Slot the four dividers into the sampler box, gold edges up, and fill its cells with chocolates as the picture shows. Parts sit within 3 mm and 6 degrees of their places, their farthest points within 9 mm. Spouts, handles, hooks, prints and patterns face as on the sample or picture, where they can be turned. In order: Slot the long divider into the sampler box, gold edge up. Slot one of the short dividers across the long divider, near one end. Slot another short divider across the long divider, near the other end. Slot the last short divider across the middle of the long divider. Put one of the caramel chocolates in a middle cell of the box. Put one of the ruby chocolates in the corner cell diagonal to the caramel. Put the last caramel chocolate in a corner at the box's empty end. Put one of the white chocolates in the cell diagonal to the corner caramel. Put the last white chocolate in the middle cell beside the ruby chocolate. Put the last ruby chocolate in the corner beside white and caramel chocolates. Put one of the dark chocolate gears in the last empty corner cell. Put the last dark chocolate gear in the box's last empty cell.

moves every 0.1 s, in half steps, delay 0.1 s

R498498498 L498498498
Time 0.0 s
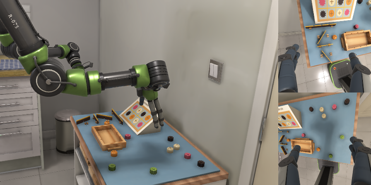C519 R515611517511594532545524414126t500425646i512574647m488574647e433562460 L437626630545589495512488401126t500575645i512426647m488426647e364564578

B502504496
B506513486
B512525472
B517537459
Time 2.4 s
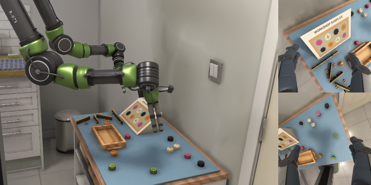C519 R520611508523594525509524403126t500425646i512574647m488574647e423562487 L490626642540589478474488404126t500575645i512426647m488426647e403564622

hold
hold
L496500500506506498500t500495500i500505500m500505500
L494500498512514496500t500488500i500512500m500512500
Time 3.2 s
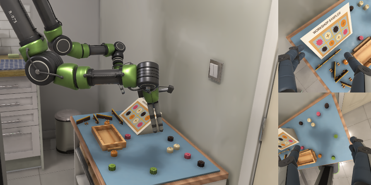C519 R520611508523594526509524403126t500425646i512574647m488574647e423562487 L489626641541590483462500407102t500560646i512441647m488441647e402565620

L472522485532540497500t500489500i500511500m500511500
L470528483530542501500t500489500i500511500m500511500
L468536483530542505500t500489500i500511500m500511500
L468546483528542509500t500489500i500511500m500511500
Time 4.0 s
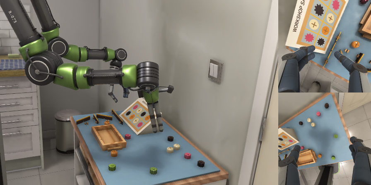C519 R520611508523594526509524403126t500425646i512574647m488574647e423562487 L480641637529596495423521440043t500530646i512470647m488470647e401566614

L484578492514536522500t500487500i500513500m500513500
L486572494512532520500t500495499i500504499m500504499
L490560494508524516500t500486495i500511497m500511497
L492548496506520512500t500496499i500503499m500503499
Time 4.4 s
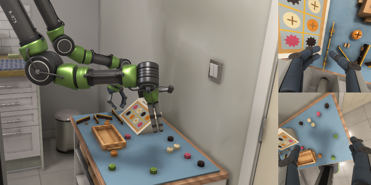C519 R520611508523594525509524403126t500425646i512574647m488574647e423562487 L478652636518598497412515455022t500520645i512480646m488480646e407564615

Lt500489497i500509498m500509498
L496514498t500503502i500499501m500499501
Lt500497500i500503500m500503500
Lt500506502i500497501m500497501
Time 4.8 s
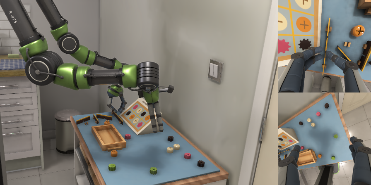C519 R520611508523594526509524403126t500425646i512574647m488574647e423562487 L477657635514599498408512462009t500513644i512486645m488486645e413561616

Li500498501m500498501
hold
hold
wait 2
L498496500
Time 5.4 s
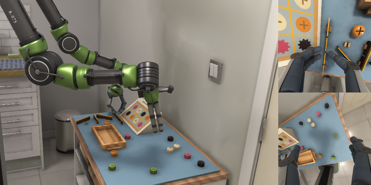C519 R520611508523594526509524403126t500425646i512574647m488574647e423562487 L477658635514599498408512462015t500517645i512485646m488485646e413561616

hold
hold
hold
L496516500
L496530502
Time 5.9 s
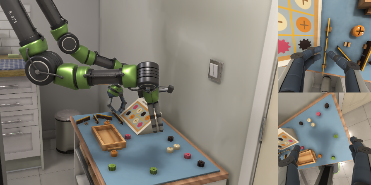C519 R520611508523594526509524403126t500425646i512574647m488574647e423562487 L477657635514599498408512462015t500517645i512485646m488485646e413561616

L496540502
L498536502
L498526500
hold
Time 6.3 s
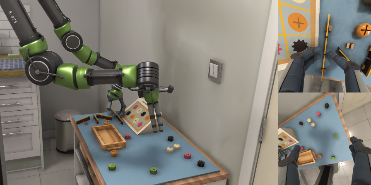C519 R520611508523594526509524403126t500425646i512574647m488574647e423562487 L477663636514599498408512462015t500517645i512485646m488485646e417559618

hold
Lt500496500i500504500m500504500
Li500505500m500505500
Lt500495500i500505500m500505500
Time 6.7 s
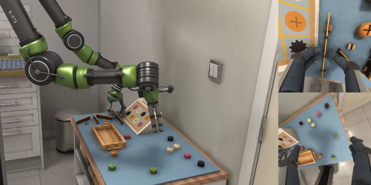C519 R520611508523594526509524403126t500425646i512574647m488574647e423562487 L477665635514599498408512462010t500514645i512487647m488487647e419558618

Lt500496500i500505500m500505500
Lt500496500i500505500m500505500
Lt500495500i500505500m500505500
Lt500495500i500505500m500505500
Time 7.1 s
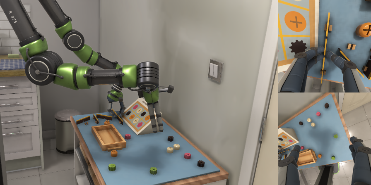C519 R520611508523594526509524403126t500425646i512574647m488574647e423562487 L477665635514599498408512462001t500510645i512492647m488492647e419558618

Lt500495498i500504498m500504498
Lt500485491i500512493m500512493
Lt500476484i500520488m500520488
Lt500474483i500521488m500521488
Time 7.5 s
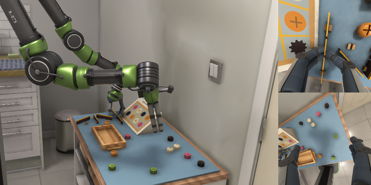C519 R520611508523594526509524403126t500425646i512574647m488574647e423562487 L477665635514599498408512462000t500508645i512494646m488494646e419558618

Lt500475485
Lt500476486
hold
hold
L496496498
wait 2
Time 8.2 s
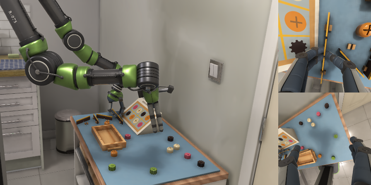C519 R520611508523594526509524403126t500425646i512574647m488574647e423562487 L477665635514599498408512462000t500507644i512494646m488494646e419558618

L496498500
hold
hold
L496478494
L496458484502500496500
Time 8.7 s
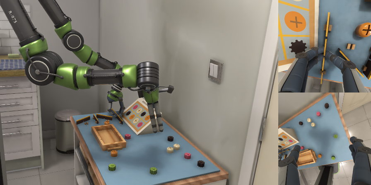C519 R520611508523594526509524403126t500425646i512574647m488574647e423562487 L477664635514599498408512462000t500507644i512494646m488494646e418558618

L493444452504500488500
L488442420506500480500
L484450388504500478500
L483458370502500480500
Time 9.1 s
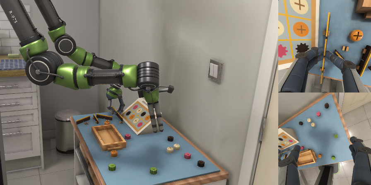C519 R520611508523594525509524403126t500425646i512574647m488574647e423562487 L477658630519598500409517462000t500507644i512494646m488494646e407564612

L485470362498500484500
L487480360494500490500
L487488358490502496500
L487492360490502500500
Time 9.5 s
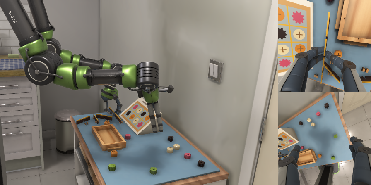C519 R520611508523594526509524403126t500425646i512574647m488574647e423562487 L475652609528596501411526462000t500507644i512494646m488494646e393569604

L487496364490502506500
L487498370492500510500
L490502384496500512500
L492504402498500514500
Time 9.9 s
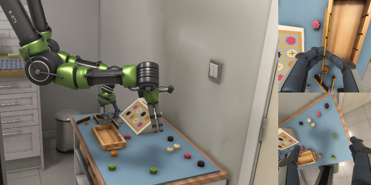C519 R520611508523594526509524403126t500425646i512574647m488574647e423562487 L474651587526596496411523461000t500507644i512494646m488494646e392569600

L494506424500502512500
L495506444500502510500
L495506468
L496502484
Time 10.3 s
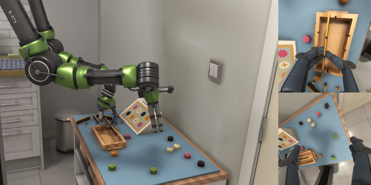C519 R520611508523594526509524403126t500425646i512574647m488574647e423562487 L473652573519598496409516462000t500507644i512494646m488494646e397568597

hold
hold
hold
hold
hold
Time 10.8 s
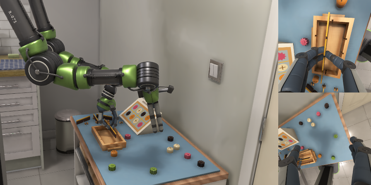C519 R520611508523594526509524403126t500425646i512574647m488574647e423562487 L472653571518598496409515462000t500507644i512494646m488494646e398568596

hold
L500500502
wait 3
L492504500500498500500
L484508498
L482512496
L486512496500498498500t500477487i500522488m500522488
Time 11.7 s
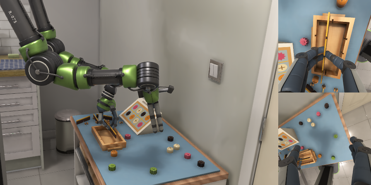C519 R520611508523594526509524403126t500425646i512574647m488574647e423562487 L472654571518598496409515461000t500507644i512494646m488494646e397568596

L492508498
hold
hold
hold
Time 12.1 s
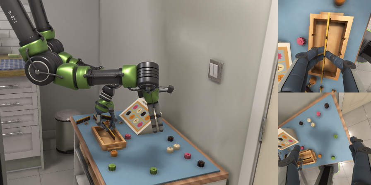C519 R520611508523594526509524403126t500425646i512574647m488574647e423562487 L470655570519598496409516461000t500507644i512494646m488494646e396568596

L498504500
L498508500500502500500
L498512500
L498514500
L498510502
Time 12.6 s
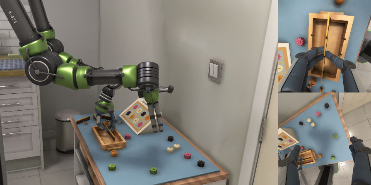C519 R520611508523594526509524403126t500425646i512574647m488574647e423562487 L470656570519598496409516461000t500507644i512494646m488494646e397568596

hold
L498504502
L498506502502500502500
L498508500504500502500
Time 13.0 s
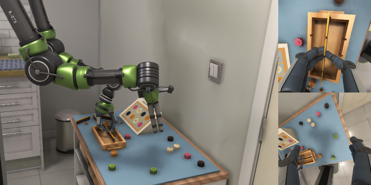C519 R520611508523594526509524403126t500425646i512574647m488574647e423562487 L470658570519598496409516461000t500508644i512494646m488494646e397568596

L498508500506500502500
hold
hold
hold
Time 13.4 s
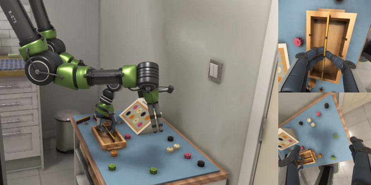C519 R520611508523594526509524403126t500425646i512574647m488574647e423562487 L470659570518598499409516462000t500507644i512494646m488494646e399567595

hold
L498496502496500502500
L498494502492502502500
L498492502492502502500
hold
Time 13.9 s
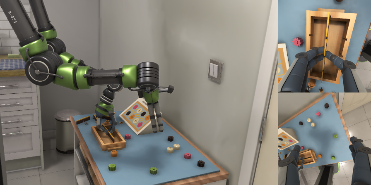C519 R520611508523594526509524403126t500425646i512574647m488574647e423562487 L470659570517599497409514462000t500508644i512494646m488494646e399567596

hold
L498496502
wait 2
L496498502498500500500
L496496502496502500500
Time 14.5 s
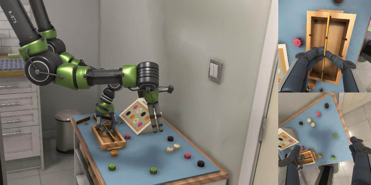C519 R520611508523594526509524403126t500425646i512574647m488574647e423562487 L470658570517598495408513462000t500508644i512494646m488494646e399567596

hold
hold
hold
hold
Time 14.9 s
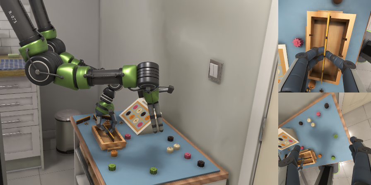C519 R520611508523594526509524403126t500425646i512574647m488574647e423562487 L470658570517598493408513463000t500508644i512494646m488494646e398567596

L496496502498502498500
hold
hold
hold
L496498502498500500500
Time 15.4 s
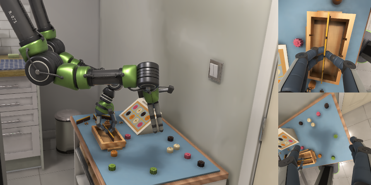C519 R520611508523594526509524403126t500425646i512574647m488574647e423562487 L470658570517598492408513463000t500508644i512494646m488494646e398568596

hold
hold
hold
L496498500500502500500
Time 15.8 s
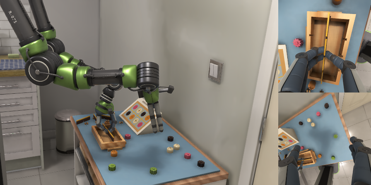C519 R520611508523594526509524403126t500425646i512574647m488574647e423562487 L470658570517598491408513463000t500508644i512494646m488494646e398568597

hold
hold
hold
L498500502500502498500
L498502502502502498500
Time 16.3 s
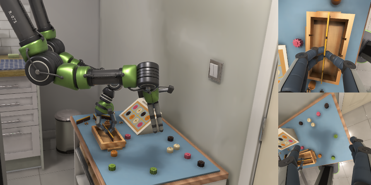C519 R520611508523594526509524403126t500425646i512574647m488574647e423562487 L470658570517598491408513464000t500508644i512494646m488494646e398568597

L496504500504500498500
L496504500
hold
hold
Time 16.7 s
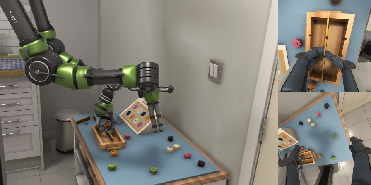C519 R520611508523594526509524403126t500425646i512574647m488574647e423562487 L470659570518598493408514464000t500508644i512494646m488494646e398568596

hold
L498500502
hold
hold
L500500502502498500500
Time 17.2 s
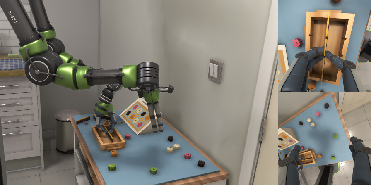C519 R520611508523594526509524403126t500425646i512574647m488574647e423562487 L470659570518598493408514464000t500508644i512494646m488494646e398568596

hold
L500500502502498500500
hold
L500500502500498500500
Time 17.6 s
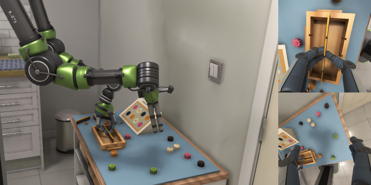C519 R520611508523594526509524403126t500425646i512574647m488574647e423562487 L470659570518598494408514464000t500508644i512494646m488494646e398568596

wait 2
Lt500483491i500517491m500517491
Lt500494497i500506497m500506497
Lt500501500i500499500m500499500
Lt500502500i500498500m500498500
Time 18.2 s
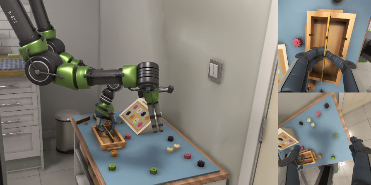C519 R520611508523594526509524403126t500425646i512574647m488574647e423562487 L470659570518598494408514463000t500509644i512493646m488493646e398568596

Lt500502500i500497500m500497500
Lt500503500i500496500m500496500
Lt500507500i500493500m500493500
Lt500507501
Lt500503501
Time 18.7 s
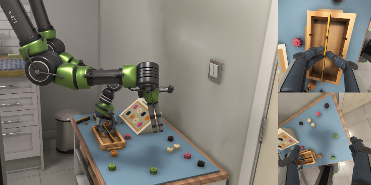C519 R520611508523594526509524403126t500425646i512574647m488574647e423562487 L470659570518598494408514463008t500514644i512489646m488489646e398568596

L498498500m500498501
hold
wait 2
L504498486i500499501
L509496470
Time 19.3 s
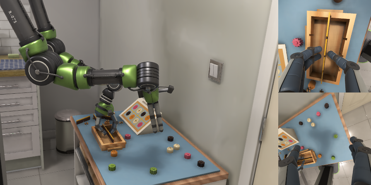C519 R520611508523594526509524403126t500425646i512574647m488574647e423562487 L470659570518598494408514463015t500517645i512485646m488484647e398568596

L515494458500500502500
L517494452
L517494452
L517494452498500502500
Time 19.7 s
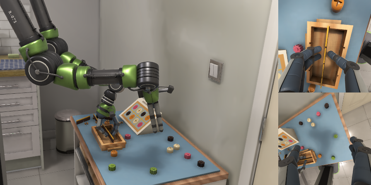C519 R520611508523594526509524403126t500425646i512574647m488574647e423562487 L473659564517598494408514463015t500517645i512484647m488484647e402566594

L515494458
L513494464
L506496478
L502498488
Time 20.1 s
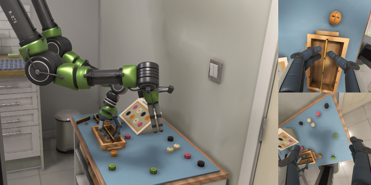C519 R520611508523594526509524403126t500425646i512574647m488574647e423562487 L475658557516598494408513463015t500517645i512484647m488484647e407564591

hold
hold
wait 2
L496500500t500496500i500505500m500505500
L496500500498500498500t500495500i500506500m500506500
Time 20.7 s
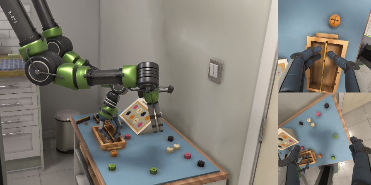C519 R520611508523594526509524403126t500425646i512574647m488574647e423562487 L476658556516598494408513463015t500516645i512484647m488484647e408564590

Lt500495500i500506500m500506500
L498500502t500495500i500506499m500506499
Lt500495500i500506499m500506499
Lt500495500i500506500m500505500
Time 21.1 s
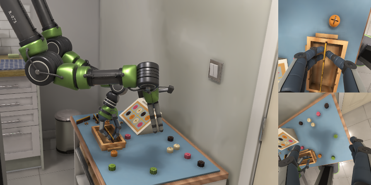C519 R520611508523594526509524403126t500425646i512574647m488574647e423562487 L475658556517598493408513463002t500510646i512491647m488492647e407564590

Lt500495497i500504498m500504498
Lt500484491i500511494m500512494
Lt500475484i500519489m500519489
Lt500474483i500520488m500521488
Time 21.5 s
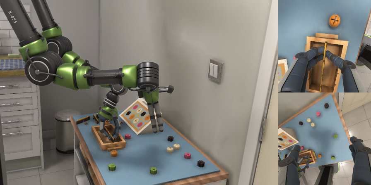C519 R520611508523594526509524403126t500425646i512574647m488574647e423562487 L475658556517598493408513463000t500508644i512493646m488494646e407564590

Lt500475485i500521489
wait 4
L496496502
hold
hold
hold
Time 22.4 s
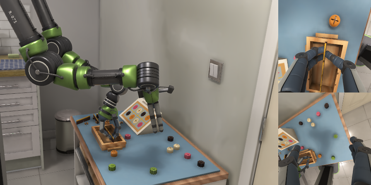C519 R520611508523594526509524403126t500425646i512574647m488574647e423562487 L475658556517598493408513463000t500507644i512494646m488494646e407564590

L498500502502498500500
L498502502
L498504502504498502500
L498504502504500502500
L498504502506500502500
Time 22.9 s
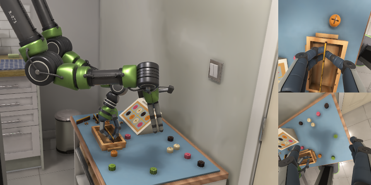C519 R520611508523594526509524403126t500425646i512574647m488574647e423562487 L475659556517598494408513462000t500507644i512494646m488494646e408564590

L498506502506500502500
L498506502506500502500
L498506502
hold
